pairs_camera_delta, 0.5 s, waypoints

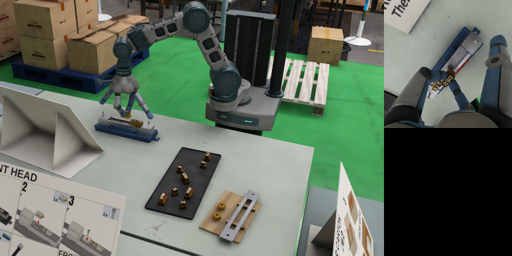R -265 -68 1600, -4 87 50, 47 -42 78, 10, tips 0 -15 157, 117 0 144, 0 14 157, -118 0 144. Base. Camera 1703, 4 -86 -50

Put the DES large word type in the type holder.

position x=+0 y=+21 z=+14 rotation rx=+0.4 ry=+1.0 rz=+0.3 grip=-10 thumb thumb_x=+0 thumb_y=+11 thumb_z=-5 index index_x=+1 index_y=+0 index_z=-1 middle middle_x=+0 middle_y=-19 middle_z=-11 ring ring_x=-1 ring_y=+0 ring_z=-1 | base forward=+0 left=+0 turn_left=+0.0
